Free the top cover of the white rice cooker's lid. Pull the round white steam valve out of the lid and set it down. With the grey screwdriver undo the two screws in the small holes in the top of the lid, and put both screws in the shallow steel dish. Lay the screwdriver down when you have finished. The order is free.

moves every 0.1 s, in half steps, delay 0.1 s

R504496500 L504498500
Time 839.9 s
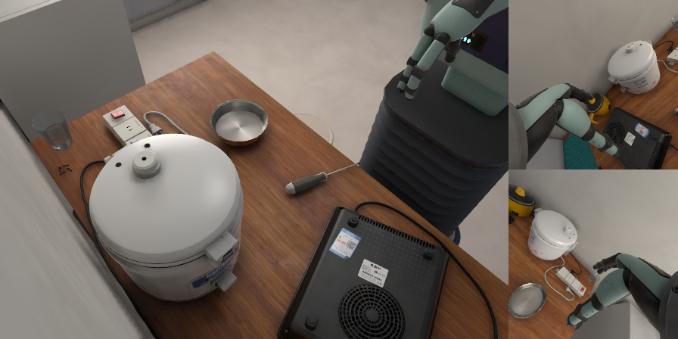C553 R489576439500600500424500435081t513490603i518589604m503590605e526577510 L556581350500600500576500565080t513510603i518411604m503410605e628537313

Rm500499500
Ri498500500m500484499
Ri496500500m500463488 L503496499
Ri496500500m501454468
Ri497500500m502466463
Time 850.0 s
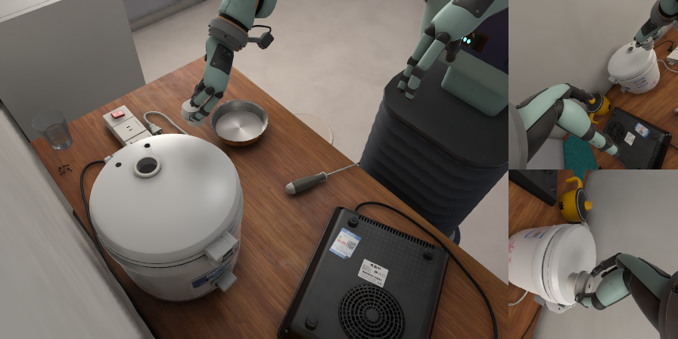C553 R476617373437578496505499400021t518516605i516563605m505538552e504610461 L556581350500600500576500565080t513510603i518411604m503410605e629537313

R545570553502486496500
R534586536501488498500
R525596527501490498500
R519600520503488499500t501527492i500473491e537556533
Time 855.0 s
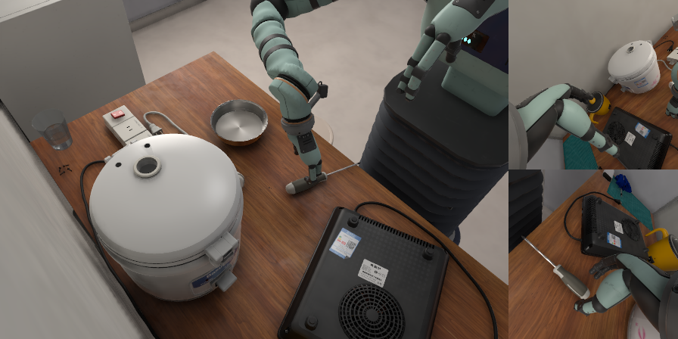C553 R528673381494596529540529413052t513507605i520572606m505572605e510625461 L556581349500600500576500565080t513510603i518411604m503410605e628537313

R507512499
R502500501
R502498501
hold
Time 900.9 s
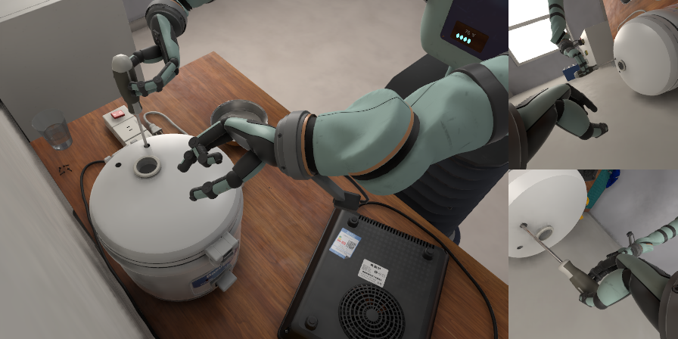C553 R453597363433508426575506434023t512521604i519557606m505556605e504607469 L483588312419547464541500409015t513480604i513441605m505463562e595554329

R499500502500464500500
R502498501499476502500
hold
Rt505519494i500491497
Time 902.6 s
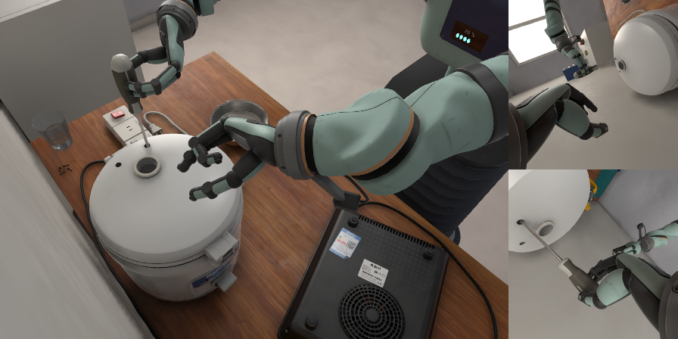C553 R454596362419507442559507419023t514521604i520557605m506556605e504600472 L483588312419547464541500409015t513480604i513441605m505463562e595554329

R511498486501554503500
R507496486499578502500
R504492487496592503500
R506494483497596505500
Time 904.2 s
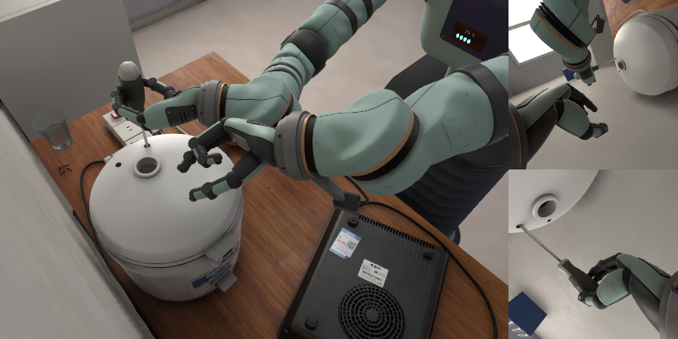C553 R456596357430500572428505430023t514520604i521557605m506556605e525617407 L483588312419547464541500409015t513480604i513441605m505463562e595553329

R504496502502500501500
R504496502503500499500
hold
hold
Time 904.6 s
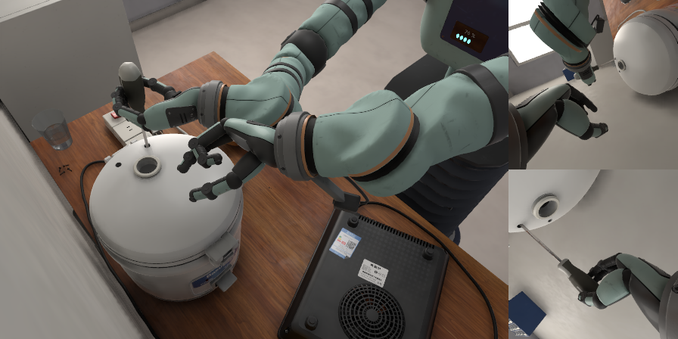C553 R456596357430499572428507430023t514520604i520557605m506556605e525617407 L483588312419547464541500409015t513480604i513441605m505463562e595553329

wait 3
R503496504501500498500
R503496504504500497500
Rt501519494
hold
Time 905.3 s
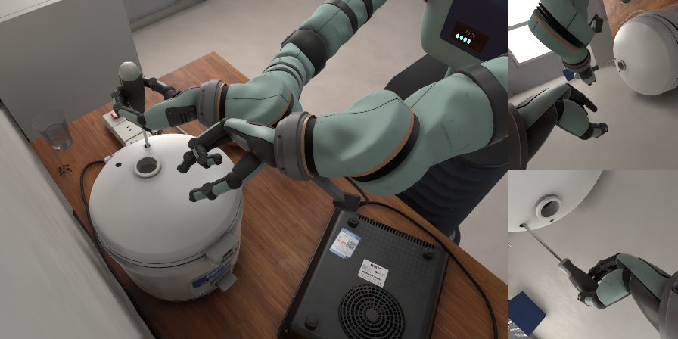C553 R456596357430499572429509431023t514520604i520557605m506556605e525617407 L483588312419547464541500409015t513480604i513441605m505463562e595553329

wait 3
R504502502
R504506502
hold
hold
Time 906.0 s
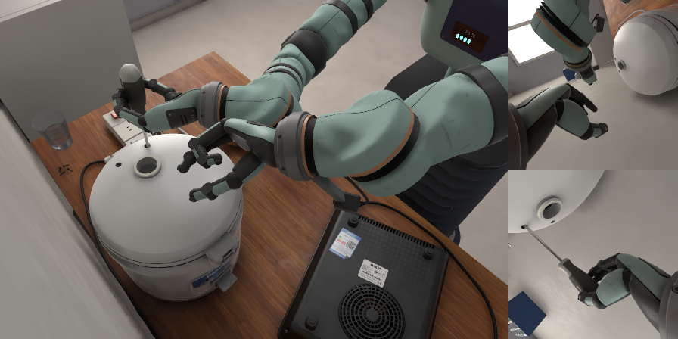C553 R456597357430499572429509431023t514521604i520557605m506556605e525617407 L483588312419547464541500409015t513480604i513441605m505463562e595553329

hold
R501498503
R498498504498500499500
R499500506496492498500
R500500509497476496500
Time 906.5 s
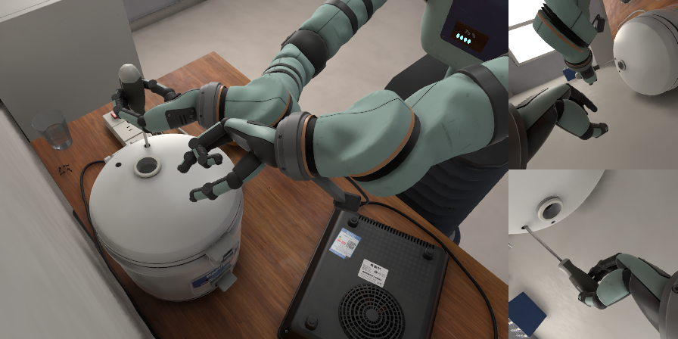C553 R456597358430500571429508430023t514521604i520557605m505556605e525617407 L483588312419547464541500409015t513480604i513441605m505463562e595553329

R498500513497466496500
R498500514497464496500
R498500513497464496500
R499502511497462496500
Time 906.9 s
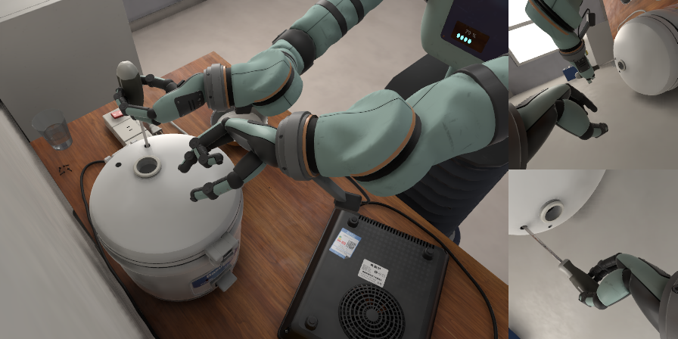C553 R455597359414503552449508414023t513521604i520557605m505556605e520624417 L483588312419547464541500409015t513480604i513441605m505463562e595554329

R499502511497462496500
R498502513499462497500
R497502512499462497500
R497502512496462498500
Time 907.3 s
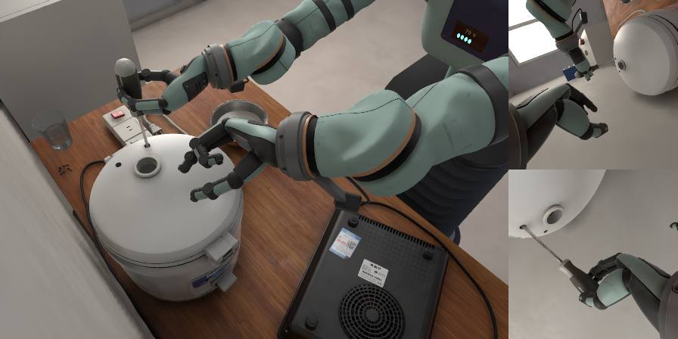C553 R454597360403505525475507403023t512521604i520557605m505556605e516628431 L483588312419547464541500409015t513480604i513441605m505463562e595554329

R497502512496462498500
R497502510501462498500
R499502506501462498500
R501502507501462498500
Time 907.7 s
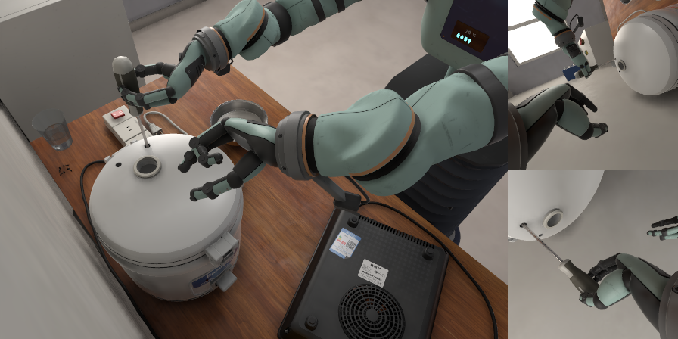C553 R454597361400506497503505400023t512521604i520557605m505556605e511626446 L483588312419547464541500409015t513480604i513441605m505463562e595554329

R501502507501462498500
R501502507501460498500
R499502506502460501500
R499502506502462501500
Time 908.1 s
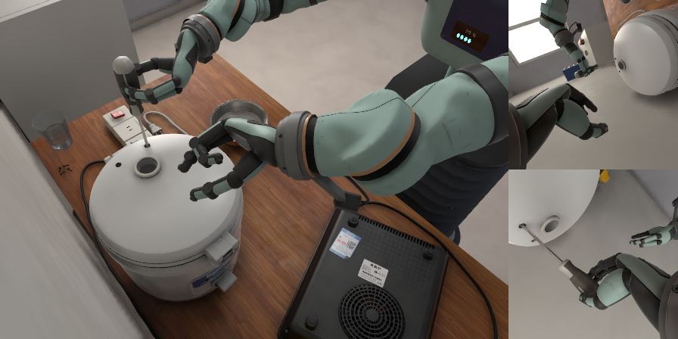C553 R454597362405507469531506405023t512521604i520557605m505556605e507620460 L483588312419547464541500409015t513480604i513441605m505463562e595554329

R500502504501460498500
R500502504501460498500
R493502510503464499500
R492500512503466499500t505518495
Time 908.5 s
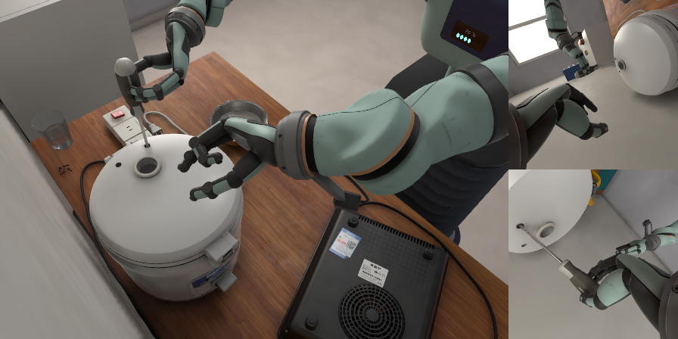C553 R454597362418507444557506418023t511521604i520557605m505557605e504602471 L483588312419547464541500409015t513480604i513441605m505463562e595554329

R497500507501460498500
R498502504498458499500
R498502504500460500500
R498500504500462500500
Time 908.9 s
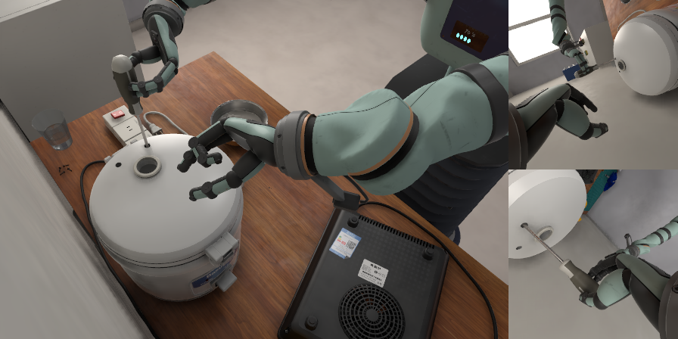C553 R453597363436507423577506437023t512521604i520557605m505556605e504607468 L483588312419547464541500409015t513480604i513441605m505463562e595554329

R502500501500470500500
R503500499
R503500499500496500500
hold
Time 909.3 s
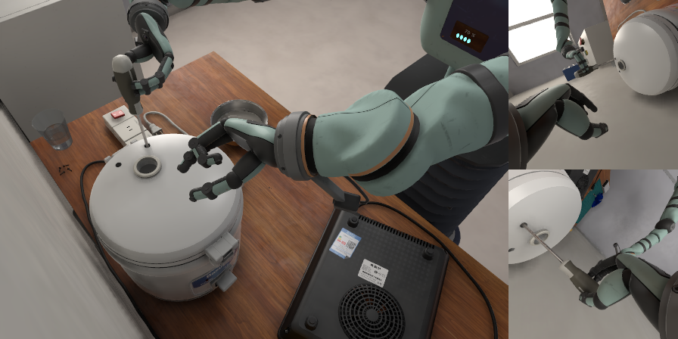C553 R453597363450507414587505450023t512521604i520557605m505556605e504609461 L483588312419547464541500409015t513480604i513441605m505463562e595554329

hold
R503492499
R504488497502504501500t505518495e499502493
R506490496502524501500e504510515
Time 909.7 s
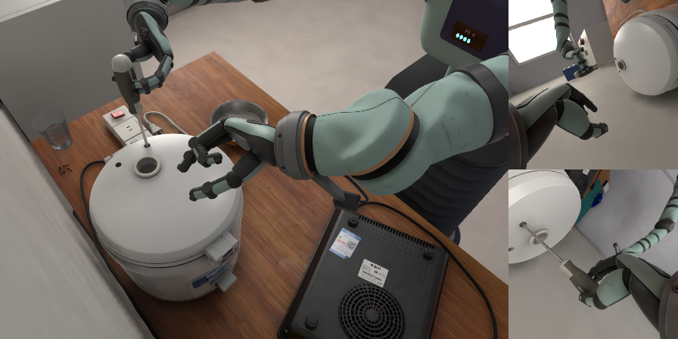C553 R453597363450507414587506450023t513521604i521557605m506556605e504609461 L483588312419547464541500409015t513480604i513441605m505463562e595554329

R512494494503542499500
R516492494502540501500
R513494495499532502500
R507496495500530500500
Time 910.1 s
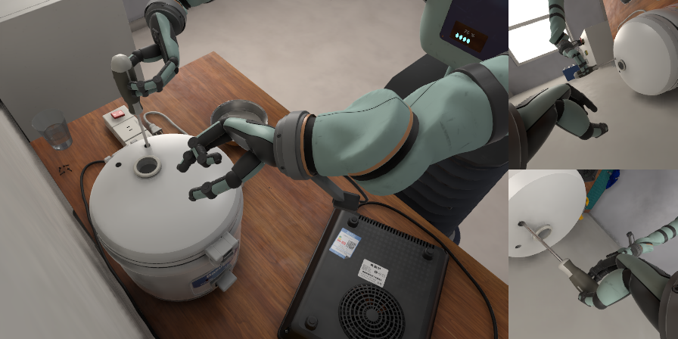C553 R454596362429509430570507429023t514521604i521557605m506556605e504607468 L483588312419547464541500409015t513480604i513441605m505463562e595553329

R507498495502526501500
R512498494502524501500
R514496494500524500500
R515496487502538501500
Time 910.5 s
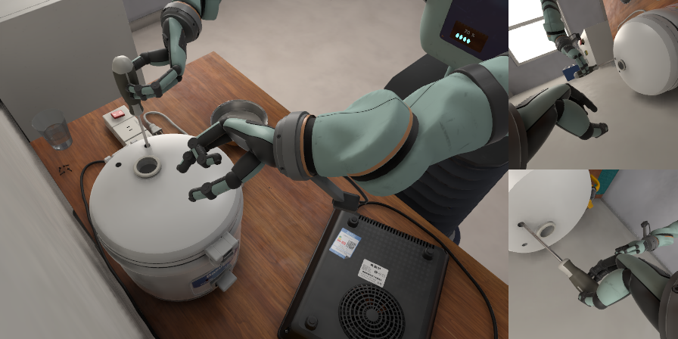C553 R454596361416509446555508417023t514521604i521557605m506556605e504597472 L483588312419547464541500409015t513480604i513441605m505463562e595554329

R508496484504566502500
R502494486501588503500
R505494485500596504500
R508496484502594505500
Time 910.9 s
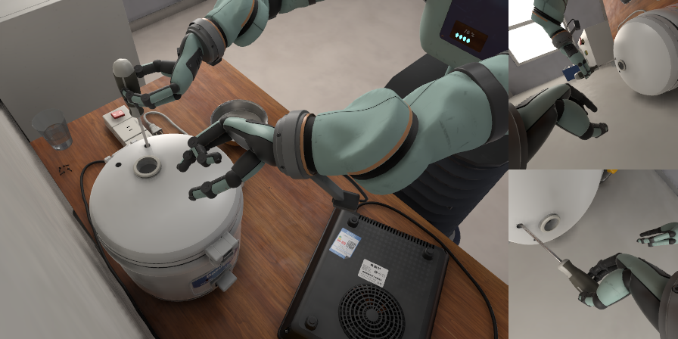C553 R454596360401508494507510401023t513521604i521557605m506556605e506616454 L483588312419547464541500409015t513480604i513441605m505463562e595554329

R508498484503594508500
R508498484502590510500
R507498486503578508500
R508498488504556506500
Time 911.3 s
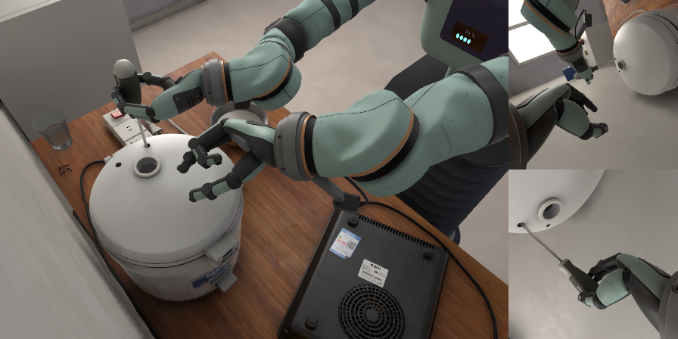C553 R455596358418503558443509419023t514520604i521557605m506556605e516620420 L483588312419547464541500409015t513480604i513441605m505463562e595553329

R509500495503526504500
R506502501
R503506504
R503508504
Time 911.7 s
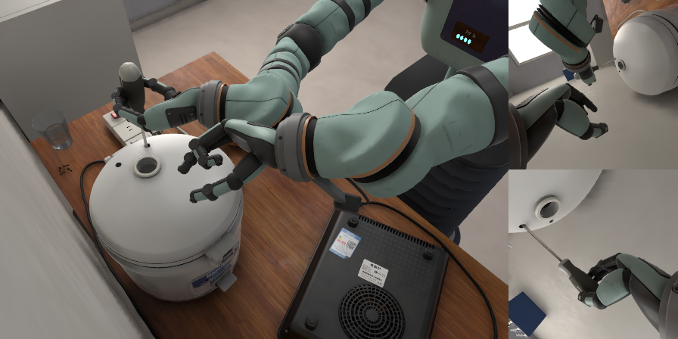C553 R456596357430500572429508430023t514520604i521557605m506556605e522615408 L483588312419547464541500409015t513480604i513441605m505463562e595553329

hold
hold
hold
hold
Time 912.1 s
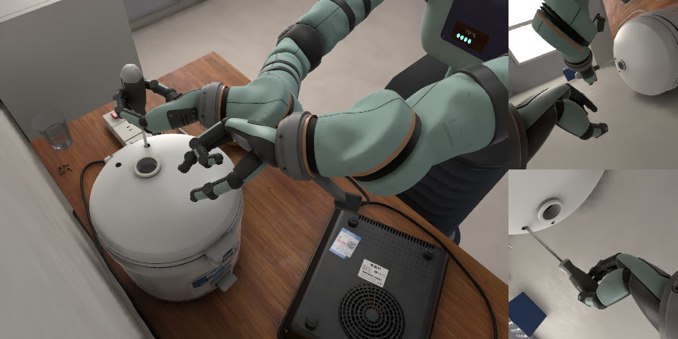C553 R456597357430500572429508430023t514520604i520557605m505555605e522615409 L483588312419547464541500409015t513480604i513441605m505463562e595554329

R498500504
R497500505498500499500
R498500508496492498500
R500502509497478496500
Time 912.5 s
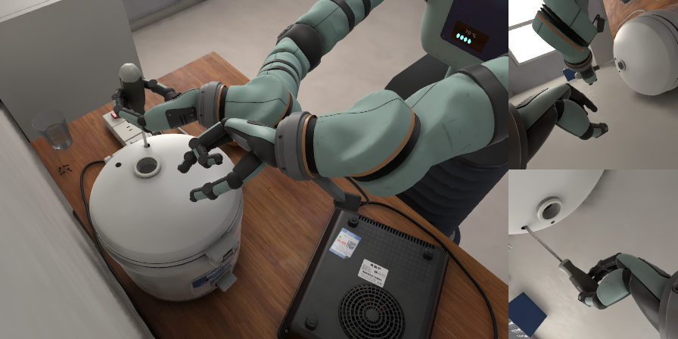C553 R456597358430500571429508430023t514520604i520557605m505556605e522615409 L483588312419547464541500409015t513480604i513441605m505463562e595554329

R498502513497468496500
R498502513497464496500
R498502514499464497500
R496502513499464497500
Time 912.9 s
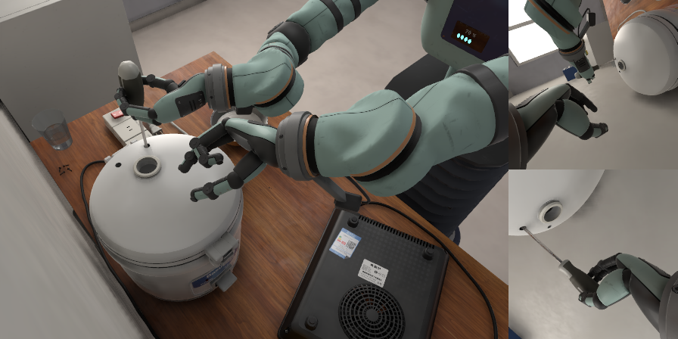C553 R455597359414503552449507415023t513520604i520557605m505556605e518621419 L483588312419547464541500409015t513480604i513441605m505463562e595554329

R497504512497462496500
R497504512497462496500
R497502512499464497500
R497502512499462497500
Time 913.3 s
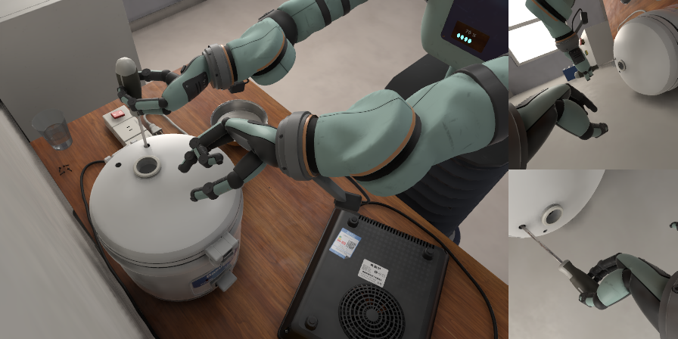C553 R455597360404505526475506403023t512520604i520556605m505556605e512623434 L483588312419547464541500409015t513480604i513441605m505463562e595554329

R495504511499462497500
R497504510499462497500
R498504508501462498500
R498502508501462498500
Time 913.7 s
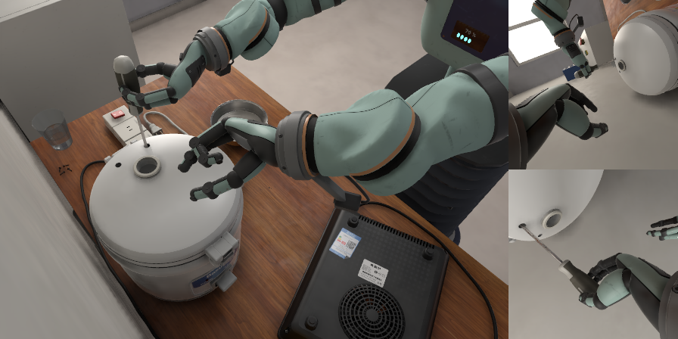C553 R454597361400506497503505400023t512520604i520556605m505556605e508621449 L483588312419547464541500409015t513480604i513441605m505463562e595554329

R498502508501462498500
R499504506500462500500
R499504506500462500500
R498502508501462498500
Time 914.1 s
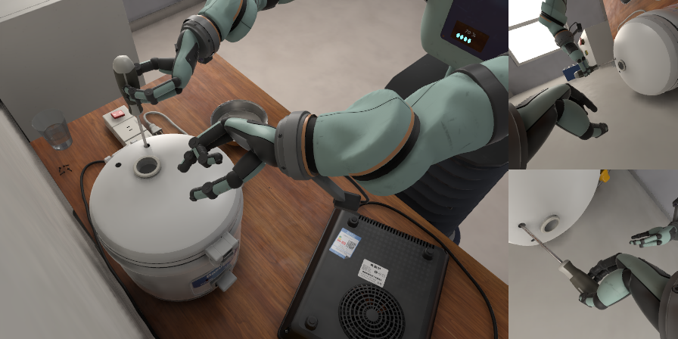C553 R454597361405506469531505405023t512520604i520556605m505556605e505614462 L483588312419547464541500409015t513480604i513441605m505463562e595554329

R499502506503462499500
R502496501500460500500t506519494i498491498
R497498505499472497500
R491500514501490498500
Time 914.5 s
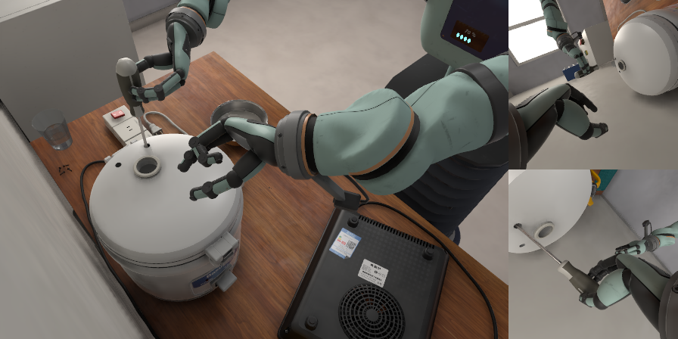C553 R455597361418506444556506418023t512520604i520556605m505556605e503596472 L483588312419547464541500409015t513480604i513441605m505463562e595554329

R498502508
hold
hold
hold
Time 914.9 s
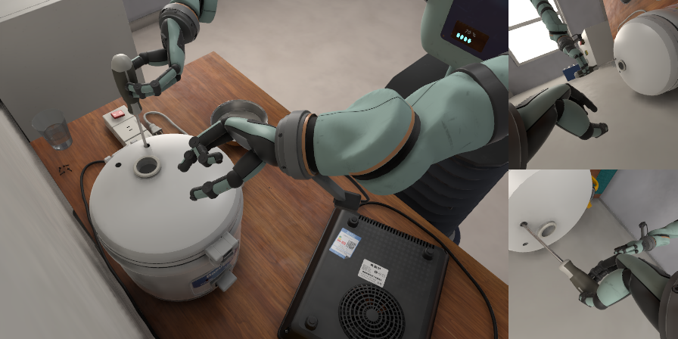C553 R453597362419506442558506419023t513521604i519557605m505556605e504583473 L483588312419547464541500409015t513480604i513441605m505463562e595554329

hold
hold
R503494499501500498500
R504488495501502498500e497502492
R510490489501512498500e495560493
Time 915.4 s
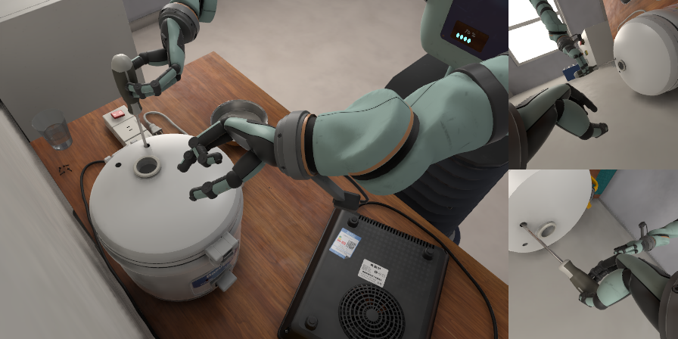C553 R453597362419507442559506419023t513521604i519557605m505556605e504581473 L483588312419547464541500409015t513480604i513441605m505463562e595554329

R511494492500522500500e494600484
R504492497499530502500
R506496492501540503500
R508496484501564503500
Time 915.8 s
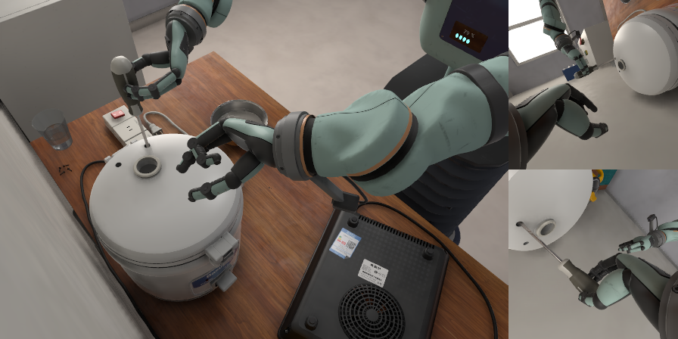C553 R454596361412508454547507412023t513521604i519557605m506556605e503597470 L483588312419547464541500409015t513480604i513441605m505463562e595554329

R505494480499582502500
R504494478498588504500
R507494477500588504500
R507496477502588505500
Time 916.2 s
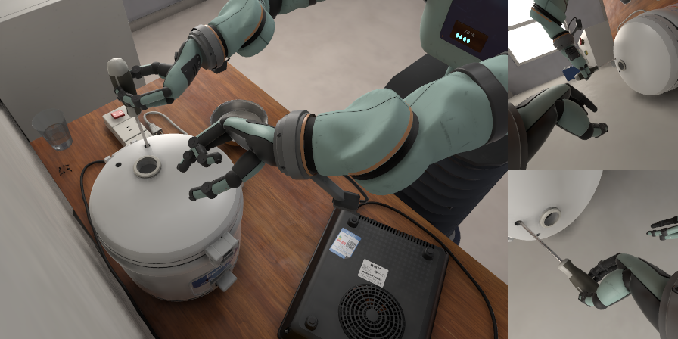C553 R453596359401507507493508401023t513521604i519556605m506556605e506615446 L483588312419547464541500409015t513480604i513441605m505463562e595554329

R508496479504584506500
R508496479506572505500
R508496484505552504500
R508496493503524504500
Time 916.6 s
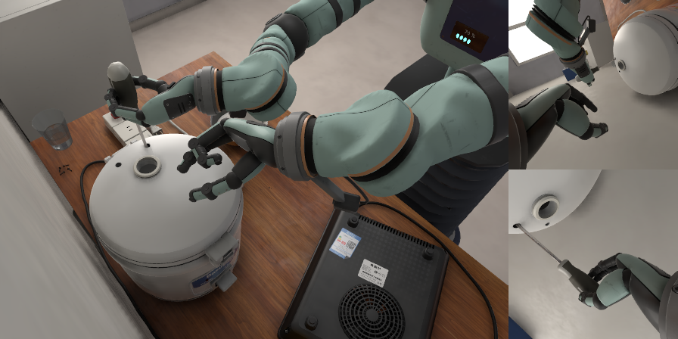C553 R453596357423504564437509423023t513521604i519556605m506556605e518614414 L483588312419547464541500409015t513480604i513441605m505463562e595553329

hold
R504496502
hold
hold
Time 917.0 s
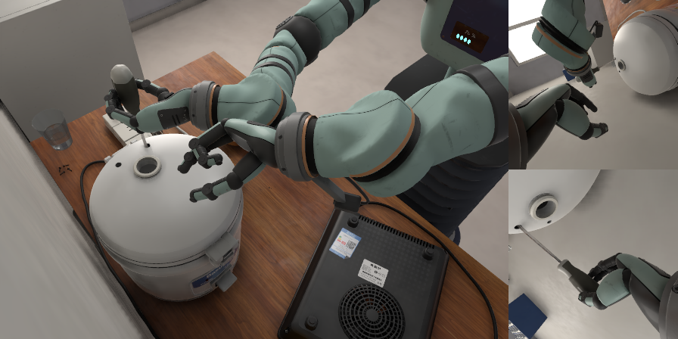C553 R454596356430502572429509431023t514521604i519557605m506556605e521611408 L483588312419547464541500409015t513480604i513441605m505463562e595553329

R503498499
hold
R504496502
R502494505
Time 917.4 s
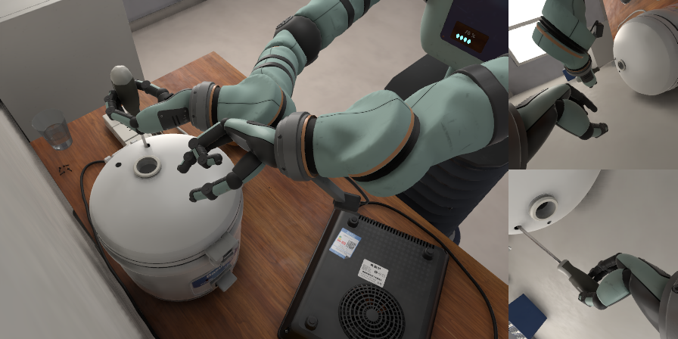C553 R454596356430502572429509431023t513521604i519557605m506556605e521611408 L483588312419547464541500409015t513480604i513441605m505463562e595554329

R501492512
R499490515496500500500
R498486517491500500500
R498484517492500498500t503518495
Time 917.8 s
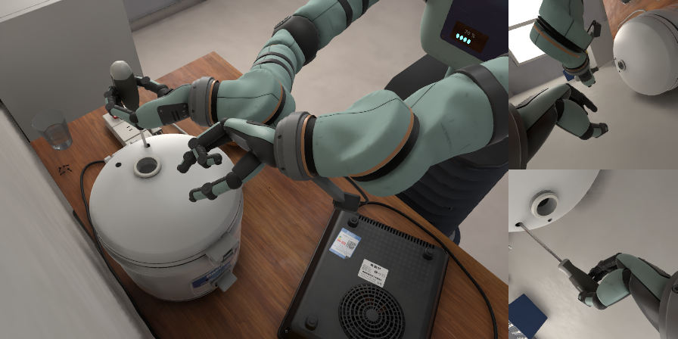C553 R454595358430503572429509430023t514521604i519557605m506556605e520611409 L483588312419547464541500409015t513480604i513441605m505463562e595554329

R498484513494500499500e491490505
R501484507496500500500
R503484504
R504488502
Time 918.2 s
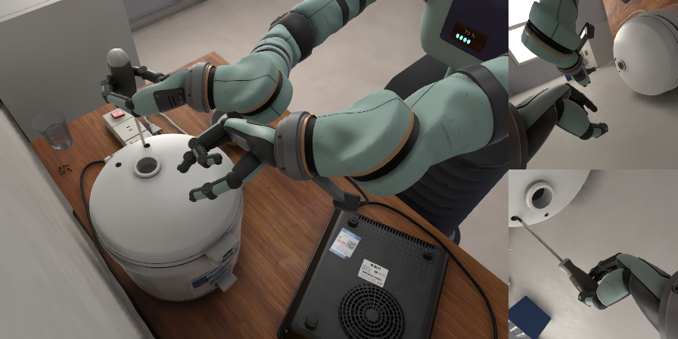C553 R453593360430507571429506430023t514520604i519557605m506556605e518611411 L483588312419547464541500409015t513480604i513441605m505463562e595554329

Rt501519494i500491497
hold
hold
Rt500519495
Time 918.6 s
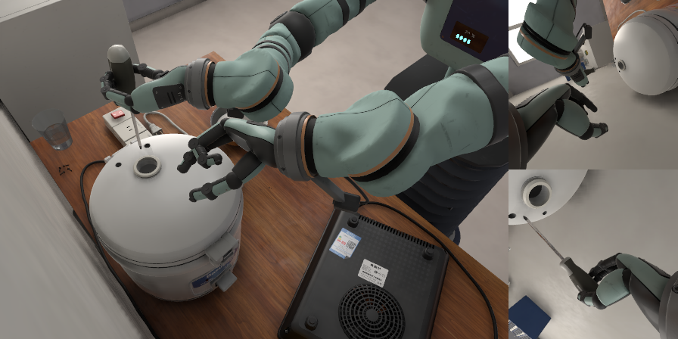C553 R453592360430507571429506430023t515520604i520557605m506555605e518610411 L483588312419547464541500409015t513480604i513441605m505463562e595553329

hold
hold
R501494503504500497500
R501492503507500495500
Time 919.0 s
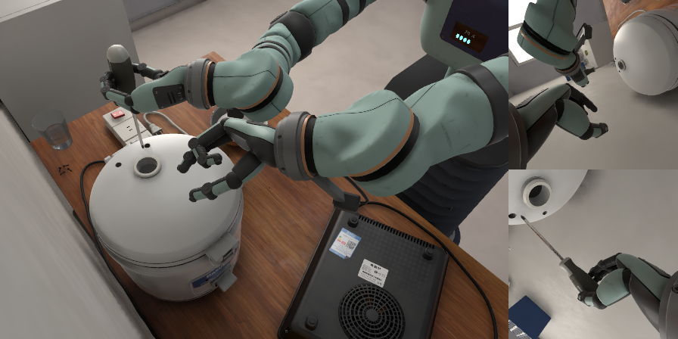C553 R453592360430507571429506430023t515520604i520557605m506555605e518610411 L483588312419547464541500409015t513480604i513441605m505463562e595553329

R503492504508500493500
R503494504507500495500t500519494i499491498
R502494501504500497500
hold
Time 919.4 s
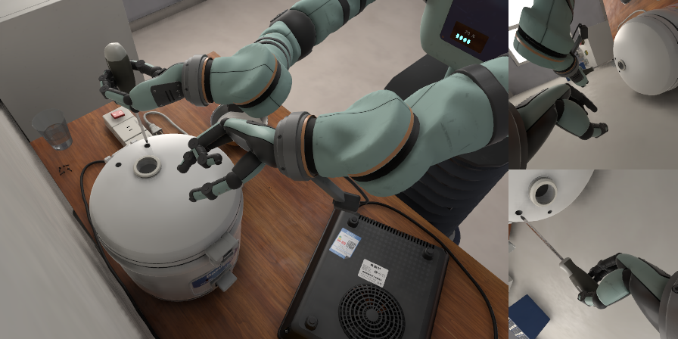C553 R453591361431506572429513430023t514520604i520557605m506555605e518609410 L483588312419547464541500409015t513480604i513441605m505463562e595553329

R504496502
hold
hold
R501502498
R501506494
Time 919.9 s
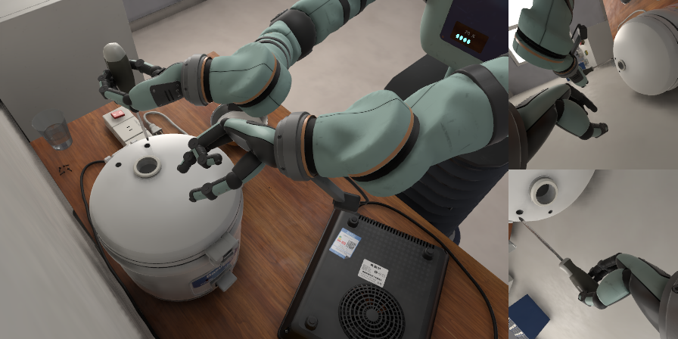C553 R453591361431506572429513430023t514521604i520557605m506556605e518609410 L483588312419547464541500409015t513480604i513441605m505463562e595553329

hold
hold
hold
Rt500518494
